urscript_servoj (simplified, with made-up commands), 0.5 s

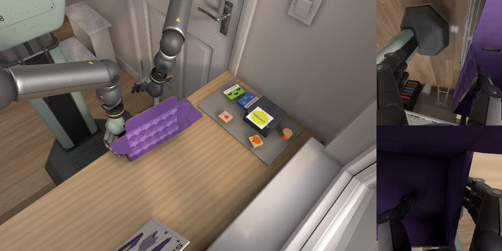R joints 86 -8 -118 91 -69 -16 -84, 438 67 805, 21 -7 -98, 6 -99 8, 78, tips 0 -48 145, 23 47 147, 0 47 147, -23 48 147. L joints 83 59 -114 116 -59 5 -46, 343 234 820, -25 -27 -93, 96 -19 -20, 120, tips 0 70 145, 23 -67 147, 0 -67 147, -23 -67 147. Torso joints 764. Base. Camera 904 -109 1608, -38 41 -83, 69 72 5
right: servoj([1.4982, -0.1402, -2.0538, 1.5821, -1.2009, -0.2774, -1.4735])
right: rq_move(98)
right: set_thumb([0.000, -0.048, 0.145])
right: set_index([0.023, 0.047, 0.147])
right: set_middle([0.000, 0.047, 0.147])
right: set_ring([-0.023, 0.048, 0.147])
left: servoj([1.4457, 1.0340, -1.9950, 2.0284, -1.0365, 0.0797, -0.8022])
left: rq_move(13)
left: set_thumb([0.000, 0.070, 0.145])
left: set_index([0.023, -0.067, 0.147])
left: set_middle([0.000, -0.067, 0.147])
left: set_ring([-0.023, -0.067, 0.147])
set_torso([0.764])
set_base([0.000, 0.000, 0.0000])

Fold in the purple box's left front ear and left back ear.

right: servoj([1.4872, -0.1700, -2.0684, 1.5445, -1.2180, -0.2668, -1.4745])
right: rq_move(84)
right: set_thumb([0.000, -0.055, 0.145])
right: set_middle([0.000, 0.048, 0.147])
right: set_ring([-0.023, 0.047, 0.147])
left: servoj([1.4880, 1.1754, -2.0177, 2.0366, -0.9516, 0.0215, -0.9226])
left: rq_move(18)
left: set_thumb([0.000, 0.068, 0.146])
left: set_ring([-0.023, -0.067, 0.146])
set_torso([0.763])
set_base([0.000, 0.000, 0.0001])
